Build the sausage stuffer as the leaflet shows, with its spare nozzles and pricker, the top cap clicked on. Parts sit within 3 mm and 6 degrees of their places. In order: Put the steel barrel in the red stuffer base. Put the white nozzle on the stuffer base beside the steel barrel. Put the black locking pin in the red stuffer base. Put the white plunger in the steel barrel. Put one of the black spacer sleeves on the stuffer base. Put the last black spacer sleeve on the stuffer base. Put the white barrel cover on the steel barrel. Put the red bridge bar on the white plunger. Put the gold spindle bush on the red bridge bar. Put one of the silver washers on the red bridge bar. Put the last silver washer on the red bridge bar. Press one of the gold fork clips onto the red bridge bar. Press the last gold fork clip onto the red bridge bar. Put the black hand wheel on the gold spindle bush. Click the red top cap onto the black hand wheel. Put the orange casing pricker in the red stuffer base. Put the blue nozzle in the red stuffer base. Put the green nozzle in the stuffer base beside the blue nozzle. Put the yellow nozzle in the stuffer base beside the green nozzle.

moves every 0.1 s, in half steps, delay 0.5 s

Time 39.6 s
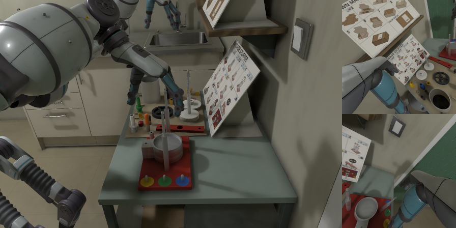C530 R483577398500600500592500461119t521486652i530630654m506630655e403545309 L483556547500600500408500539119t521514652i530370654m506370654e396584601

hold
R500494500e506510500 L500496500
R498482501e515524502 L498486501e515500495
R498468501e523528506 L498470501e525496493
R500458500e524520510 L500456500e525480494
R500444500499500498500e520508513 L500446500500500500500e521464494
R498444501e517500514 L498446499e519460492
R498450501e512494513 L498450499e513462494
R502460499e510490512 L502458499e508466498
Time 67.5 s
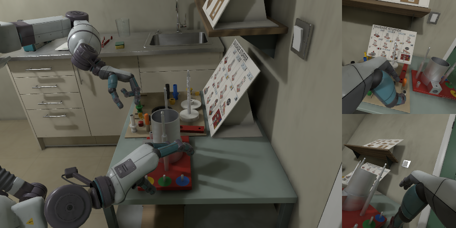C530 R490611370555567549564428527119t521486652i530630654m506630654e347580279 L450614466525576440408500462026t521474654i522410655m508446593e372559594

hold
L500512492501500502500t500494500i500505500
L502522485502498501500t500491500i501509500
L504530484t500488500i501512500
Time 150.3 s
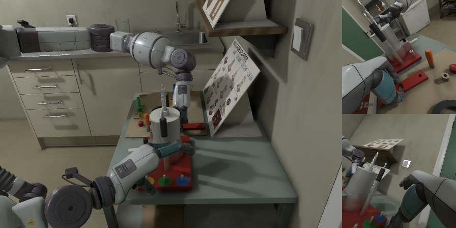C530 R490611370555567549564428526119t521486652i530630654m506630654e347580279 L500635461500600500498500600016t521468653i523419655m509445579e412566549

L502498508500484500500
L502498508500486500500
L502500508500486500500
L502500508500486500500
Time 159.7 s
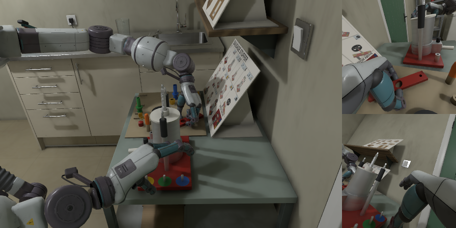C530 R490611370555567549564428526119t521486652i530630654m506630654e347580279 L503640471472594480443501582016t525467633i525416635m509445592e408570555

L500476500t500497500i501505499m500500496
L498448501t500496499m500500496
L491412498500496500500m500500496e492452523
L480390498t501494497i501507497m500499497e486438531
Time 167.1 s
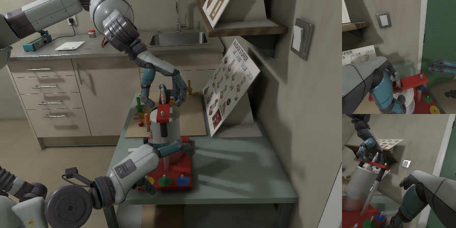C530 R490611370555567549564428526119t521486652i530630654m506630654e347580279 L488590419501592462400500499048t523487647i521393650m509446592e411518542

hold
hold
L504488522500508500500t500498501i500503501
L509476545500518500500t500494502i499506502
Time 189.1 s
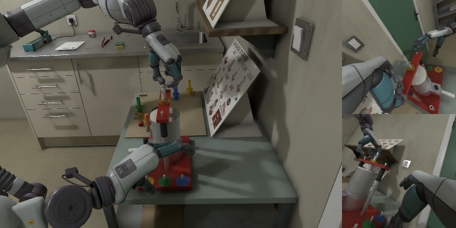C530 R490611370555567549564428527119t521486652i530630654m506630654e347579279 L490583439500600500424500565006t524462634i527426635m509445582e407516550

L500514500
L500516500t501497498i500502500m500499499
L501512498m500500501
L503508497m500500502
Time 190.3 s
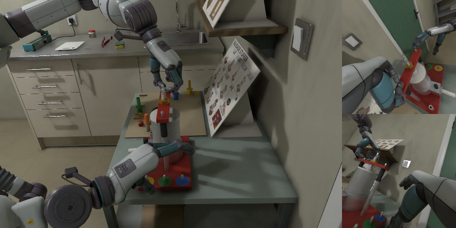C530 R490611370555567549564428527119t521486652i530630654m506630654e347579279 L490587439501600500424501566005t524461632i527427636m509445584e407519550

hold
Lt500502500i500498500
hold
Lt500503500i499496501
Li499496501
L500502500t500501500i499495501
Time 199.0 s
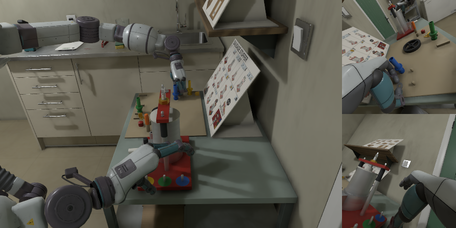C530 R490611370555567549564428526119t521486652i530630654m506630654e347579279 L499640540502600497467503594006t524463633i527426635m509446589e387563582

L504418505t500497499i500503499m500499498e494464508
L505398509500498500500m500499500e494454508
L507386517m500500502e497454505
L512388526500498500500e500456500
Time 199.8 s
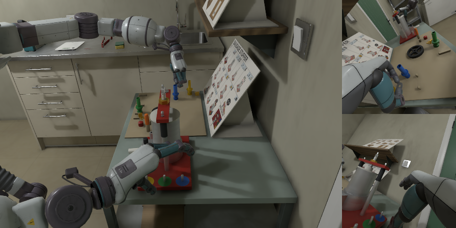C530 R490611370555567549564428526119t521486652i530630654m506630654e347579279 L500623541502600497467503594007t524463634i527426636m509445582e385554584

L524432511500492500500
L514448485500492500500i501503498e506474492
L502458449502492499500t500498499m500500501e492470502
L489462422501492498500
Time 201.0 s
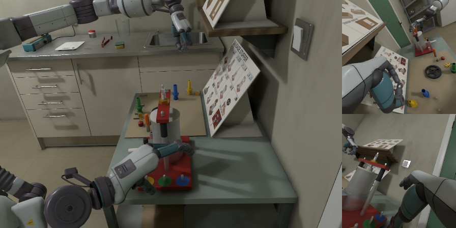C530 R490611370555567549564428526119t521486652i530630654m506630654e347579279 L504581529504600498454504589007t524463634i527426636m509446585e387538582

L471484390498498501500
L471482388500498500500m500500499
L471484388500498500500e522476470
L471484388500498500500e523468466
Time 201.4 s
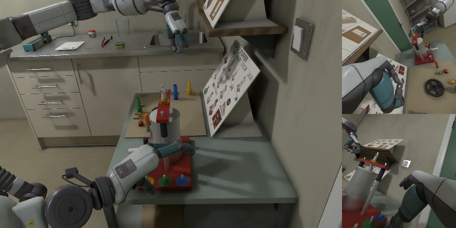C530 R490611370555567549564428526119t521486652i530630654m506630654e347579279 L499577506504600497452504588007t524463634i527426635m509446584e388534580

L469482390500496500500e525470463
L469480388e527470458
L471482390498496501500t501496499m500500501e528466454
L473480389498496501500e528460448
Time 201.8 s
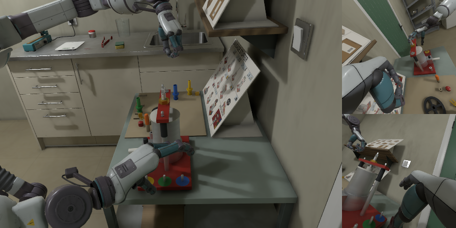C530 R490611370555567549564428526119t521486652i530630654m506630654e347579279 L493574483504600498451504587007t524463634i527426635m509445581e392529575

L473478389500494500500t500497499i500503499m500500502e530460441
L475478389500494500500e529460437
L486482389500492500500m500501502e533462428
L494494391501490502500e534464419
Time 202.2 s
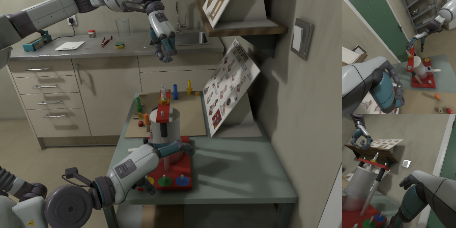C530 R490611370555567549564428526119t521486652i530630654m506630654e347579279 L486570461504600498449504586007t524463634i527426635m509445581e398522566

L509516391501490502500e541478408
L520530392501490502500e544492403
L527546396501492502500e544504401
L527552402501494502500t500496498i501504498e539512407
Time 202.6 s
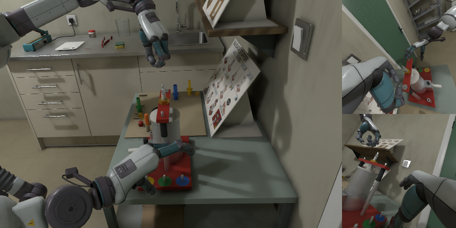C530 R490611370555567549564428526119t521486652i530630654m506630654e347579279 L482566438504600498445504584007t524463634i527426636m509445583e404513553

L523550418501496502500e532514417
L518542436m500499499
L511540466t500495498i501505498m500499498
L505536488
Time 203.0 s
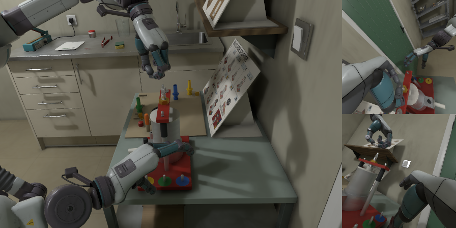C530 R490611370555567549564428526119t521486652i530630654m506630654e347579279 L484569416501600499440501580006t524463634i527426636m509446584e413510533

L502522501499498498500m500500498
L501508502t500497499i500504498m500500499
Lm500500501
Lm500500502
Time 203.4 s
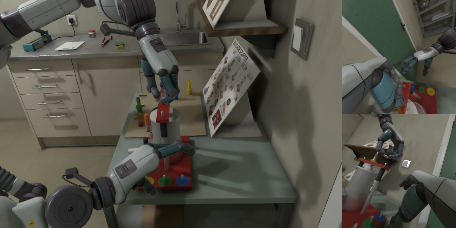C530 R490611370555567549564428526119t521486652i530630654m506630654e347580278 L488579400500600500438499578007t524463634i527426636m509445584e418514519

Lm500501503
hold
hold
hold
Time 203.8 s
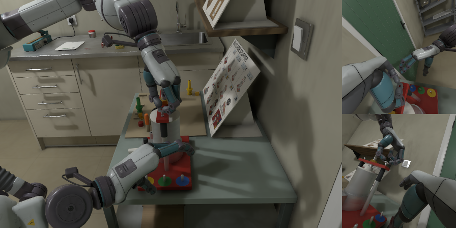C530 R490611370555567549564428527119t521486652i530630654m506630654e347579279 L489583399500600500437500578007t524463634i527426636m509445582e418515519

hold
L502504499
L502508501498500501500
L502512501
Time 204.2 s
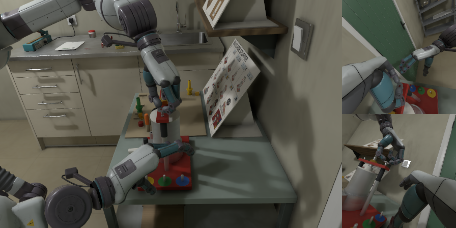C530 R490611370555567549564428526119t521486652i530630654m506630654e347579278 L489583399500600500437500578006t524463634i527426636m509446585e418515519

L502512501
L500514500
L499516498502500499500
L499512498
L501506496
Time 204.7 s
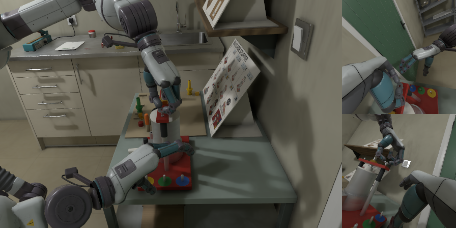C530 R490611370555567549564428526119t521486652i530630654m506630654e347579278 L489584399500600499437501578006t524463634i527426636m509446585e419516520

L501504498
L501506498
L502506499
hold
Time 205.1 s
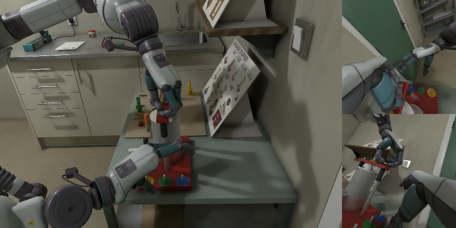C530 R490611370555567549564428526119t521486652i530630654m506630654e347579278 L489587399500600500437500578006t524462634i527427635m509446585e419517519

hold
Lt500498500i500501500
L500504500t500499500i500500501
Lt500501500i500499500e498494501
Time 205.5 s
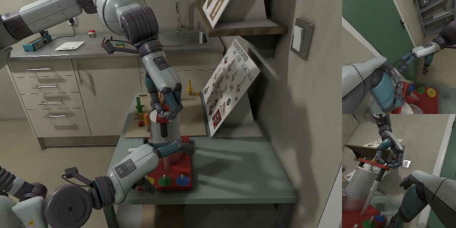C530 R490611370555567549564428527119t521486652i530630654m506630654e347579279 L489587399500600500437500578005t524462633i527427635m509446585e419518519

Li500499500
Lt500502500i500498500
Lt500502500
Lt500503500i499497500
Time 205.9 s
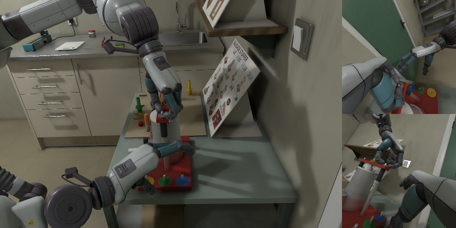C530 R490611370555567549564428526119t521486652i530630654m506630654e347579279 L489587399500600500437500578005t524462633i527427635m509446585e419518519

hold
L500500500t501500500i499497500
L499498502t500499500
L495498506i499498501
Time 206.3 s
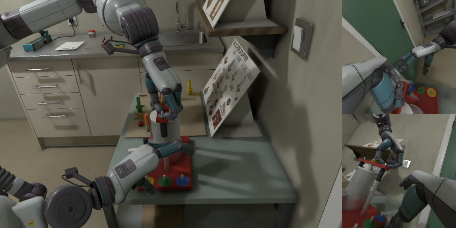C530 R490611370555567549564428526119t521486652i530630654m506630654e347579279 L489588399500600500437500578008t524464633i527426635m509446585e419517519

L493498511t500498500i500499501
L493498511t500498500i500498500m500500504
hold
L502500499
L507500494
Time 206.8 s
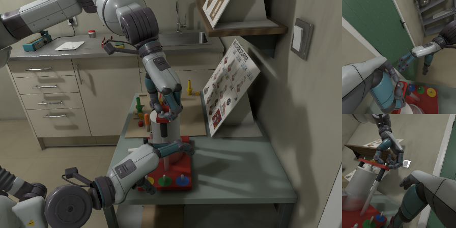C530 R490611370555567549564428526119t521486652i530630654m506630654e347579279 L489588399500600500437500578010t524465633i526423635m509446585e419517519

L506496492i500501500m500500501
L504490493m500500503
L501488496t500499500
Lm499500503
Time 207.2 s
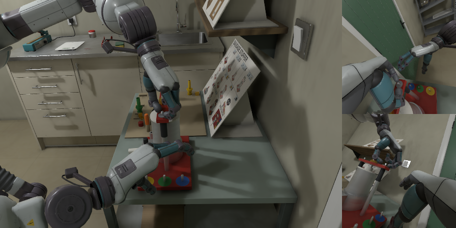C530 R490611370555567549564428526119t521486652i530630654m506630654e347579279 L488587401500600500437500578010t524463633i526420635m509446588e419517520

hold
hold
hold
hold
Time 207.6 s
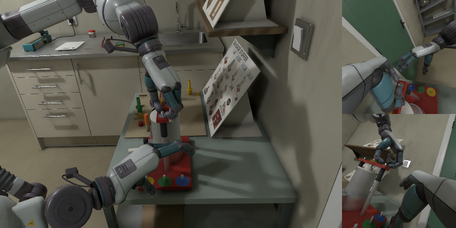C530 R490611370555567549564428526119t521486652i530630654m506630654e347579279 L489586399500600500437500578009t524463633i526421635m509446590e419517519

L500486500
L498472501
L498466501e494482500
L496472501e494482500
L498484501
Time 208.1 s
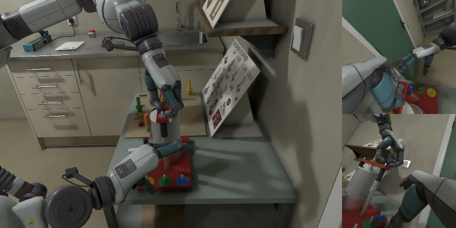C530 R490611370555567549564428526119t521486652i530630654m506630654e347579279 L489586399500600500437500578008t524462633i526421635m508446592e419517519

hold
hold
hold
hold
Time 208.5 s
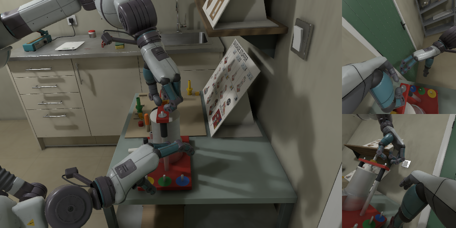C530 R490611370555567549564428527119t521486652i530630654m506630654e347579279 L488580399500600500437500578008t524462633i526421635m508446592e418514519

Lt500501502i499498503
Lt500508509i497488512
Lt500527519i495470519
Lt499540518i496458514
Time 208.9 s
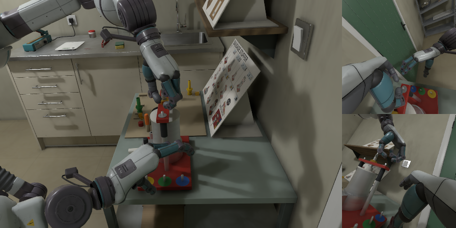C530 R490611370555567549564428526119t521486652i530630654m506630654e347579279 L488579399500600500437500578008t524462633i526421635m508446592e418513519

Lt498540509i499465505
Lt498526500i501483499
Lt498512498i501493498
Lt499505499i500497499
hold
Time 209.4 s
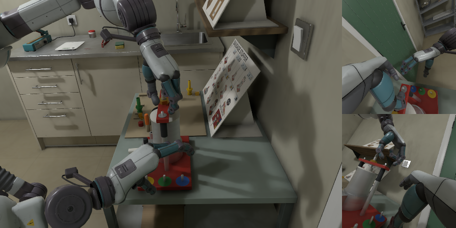C530 R490611370555567549564428526119t521486652i530630654m506630654e347579279 L488579399500600500437500578048t524487652i521391654m508446592e418513519

hold
hold
hold
hold
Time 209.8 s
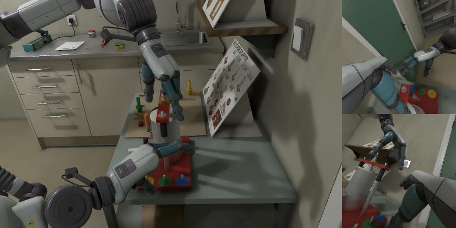C530 R490611370555567549564428526119t521486652i530630654m506630654e347579279 L488579399500600500437500578085t522513652i522370653m508446592e418513519

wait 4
L501498504497492503500t500493501i500510502
L501496510493484506500t500489501i500514502
L500488527490476509500t500487501i500515501
L498482540489470512500t500489500i500512500e482478537
L500478548487468512500t500489500i500510500
L499480544484466511500t500489500i500510500
L499486538484466511500t500489500i500511500
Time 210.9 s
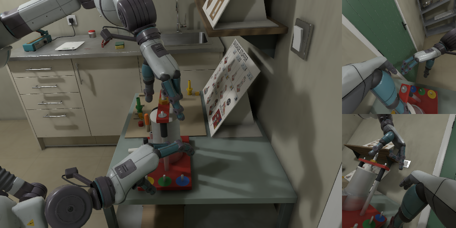C530 R490611370555567549564428526119t521486652i530630654m506630654e347579279 L489579400498600498433500574074t522507653i522379654m508446592e418513520

L500490534484468509500t500489500i500511500
L501490531484468509500t500489500i500505500e479480534
L500492534483468507500t500497500i500504500
L499492538483468507500t500498500
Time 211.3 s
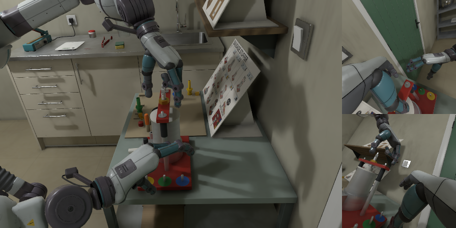C530 R490611370555567549564428526119t521486652i530630654m506630654e347579279 L488575408492599487418501558053t522493653i522394655m508446592e414509529

L499494540483468505500t500501500i500501500
L501496537485472505500t500493499i501507499m500500499
L500502527489478503500t500499500i500501500m500500501
L500512515492486502500t500498500i500502500e491496513
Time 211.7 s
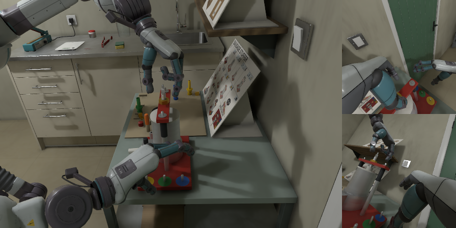C530 R490611370555567549564428526119t521486652i530630654m506630654e347579279 L488573414490596474407501537036t522481653i522403655m508446592e409506536

L498522501i499497500
L499518496
hold
hold
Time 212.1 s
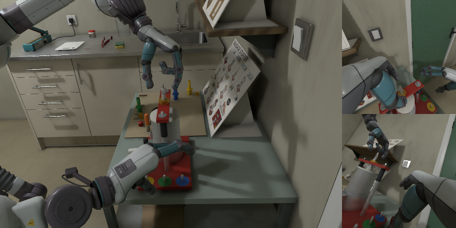C530 R490611370555567549564428527119t521486652i530630654m506630654e347579279 L488572421494592462402501518031t522478653i522408654m508446592e405505544

hold
hold
hold
L501518496t500498500i500501500
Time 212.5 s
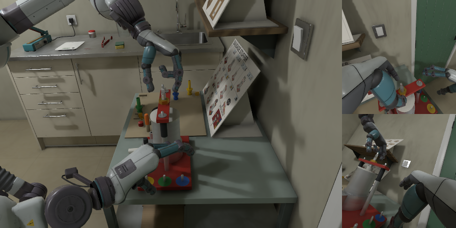C530 R490611370555567549564428526119t521486652i530630654m506630654e347579279 L488575421494592460401501515033t522479653i522405654m508446593e405506544

L500534492t500494500i500504500
L499544490t500491500i501508501
L500538492t500489500i501510501e508508491
L499524496t500490500i501511500e504502493
Lt500490500i501511500e501500498
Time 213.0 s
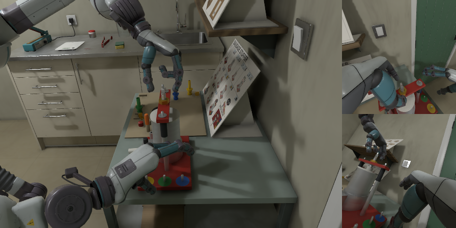C530 R490611370555567549564428526119t521486652i530630654m506630654e347579279 L488575421494592460401501515033t522479653i522405654m508446593e406506544

Lt500492500i501506500
Lt500500499i500503499m500500499
Lt500494497i501509497m500500497
Lt501488496i502515495m501501496
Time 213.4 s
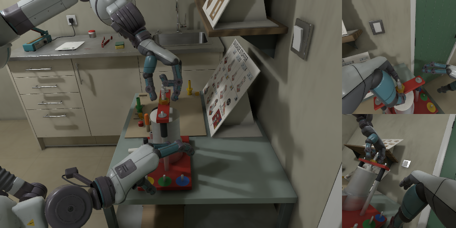C530 R490611370555567549564428526119t521486652i530630654m506630654e347579279 L488583419494592460401500515019t522469653i523413655m508446593e408508542

Lt501485496i502515496m501500496
Lt501484496m500500496
Lm500500496
Li502514496m500500496
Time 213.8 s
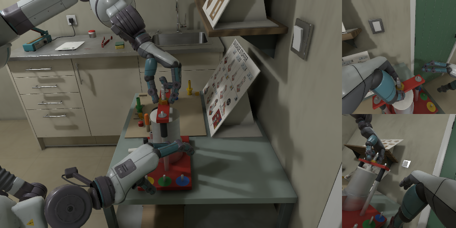C530 R490611370555567549564428526119t521486652i530630654m506630654e347579279 L487583419494592460401500515014t522466654i523418655m508446593e408508542

Lm500500496
hold
Lm500500496
hold
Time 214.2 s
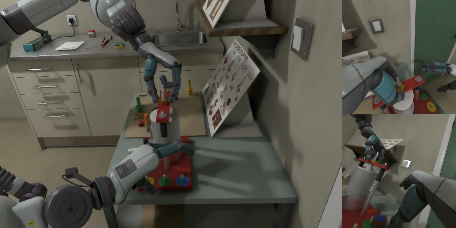C530 R490611370555567549564428526119t521486652i530630654m506630654e347579279 L487583419494592460401500515012t522465653i523420654m509446588e408508542

hold
L500500500500508500500m500499498
L502502499500516500500
L504502499500522500500
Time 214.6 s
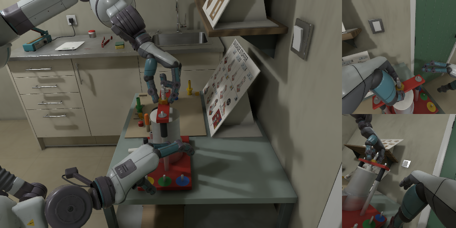C530 R490611370555567549564428526119t521486652i530630654m506630654e347579279 L487583419494592460401500515012t522465653i523420654m509446583e408508542

L504500499500526500500
L502500499500524500500
L502500499498520501500
hold
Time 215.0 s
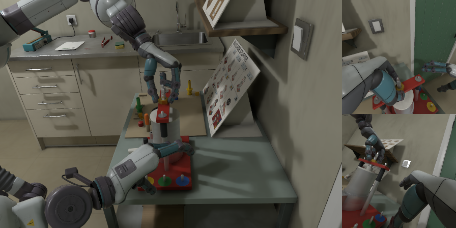C530 R490611370555567549564428526119t521486652i530630654m506630654e347579279 L487583419493592461402501519012t522465653i523419654m509445580e408510543

hold
hold
L500500500500500500500
Le499496498
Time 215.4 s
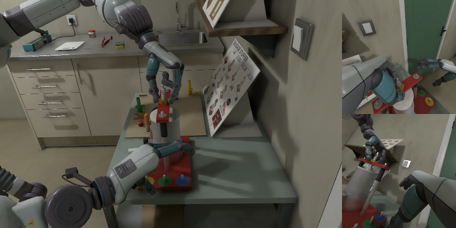C530 R490611370555567549564428527119t521486652i530630654m506630654e347579279 L488583419487592463406501535012t522465653i523420654m509445579e409516545

hold
hold
Lt501489497i501511497m500499499
Lt500496499i500504499m500499500
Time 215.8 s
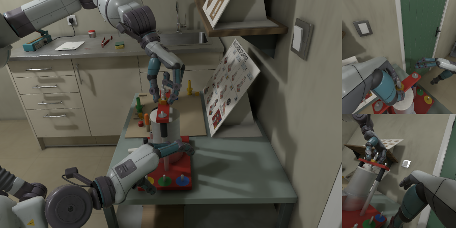C530 R490611370555567549564428526119t521486652i530630654m506630654e347579279 L488583419486592462407501537012t522465653i523420654m509445579e410517545

Lt500501500i500499500m500501500
Lm500501501
Lt500501500i500499500
Lt500501500
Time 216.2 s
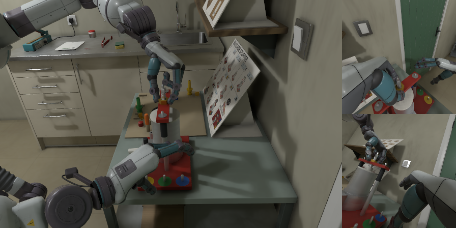C530 R490611370555567549564428526119t521486652i530630654m506630654e347579279 L488583419485592463407501538012t522465653i523420654m509445579e409516545

Lt500503500i500498500
Lt500507500i499493500m500500504
Lm500500507
Lm500501509
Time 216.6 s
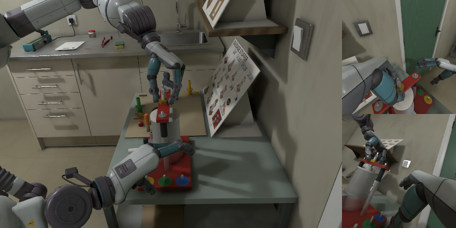C530 R490611370555567549564428526119t521486652i530630654m506630654e347579279 L488583419485592462407501538015t522467653i523417655m509445580e409516545

Lm500500507
Lm500500506
Lm500500503
Lm500500503
hold
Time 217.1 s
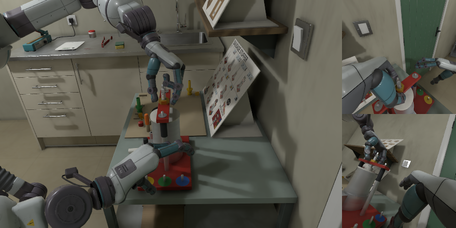C530 R490611370555567549564428526119t521486652i530630654m506630654e347579279 L488583419486592462407501538025t521473653i522410655m509446586e409516545

L500498500
L500496500
hold
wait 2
L502478508t500497500i500503500
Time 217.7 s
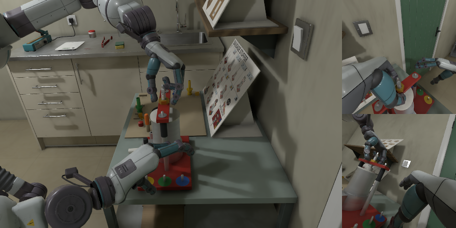C530 R490611370555567549564428526119t521486652i530630654m506630654e347579279 L488583419485592462407501538025t521474653i522410655m509446593e409516545

L502452514t500496500i501505500e488482510
L502424520502506499500e483474513
L500412521503512497500t500494499i501507499m500500499
L498416520505522496500t500501500i500501500m499500500
L495430518507530496500t500499500i500502500
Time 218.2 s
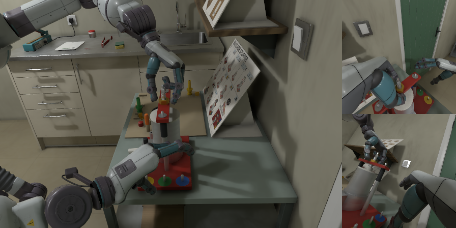C530 R490611370555567549564428526119t521486652i530630654m506630654e347579279 L488583419485592463407501538025t521474653i522410655m509446593e409516545

L493452517507534496500t501492499i501509498m500500498
L493470517505532496500t500501501i500498500m500499500
L492484515503526497500t499502501m500500501e502514506
L490490516503524495500
